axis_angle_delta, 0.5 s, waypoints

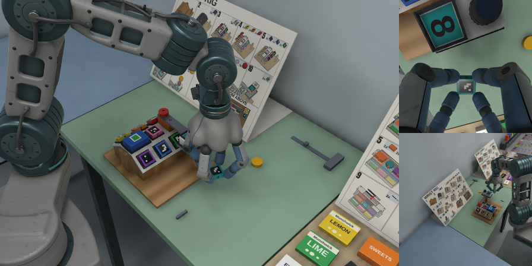R 441 -101 99, 1 -1 -100, 42 -91 1, 36, tips 0 -25 157, 27 0 157, 0 29 158, -27 0 157. Base. Camera 16 -527 747, 49 55 -67, 74 -67 -1

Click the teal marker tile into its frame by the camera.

position: 0.7 4.8 9.4; rotation: 0.01 0.00 -1.00 48.1; gripper: 2.1; thumb: 0.0 1.5 -0.7; index: -2.2 0.0 -1.1; middle: 0.0 -2.5 -1.2; ring: 2.3 0.0 -1.1
base: 0.0 0.0 0.0
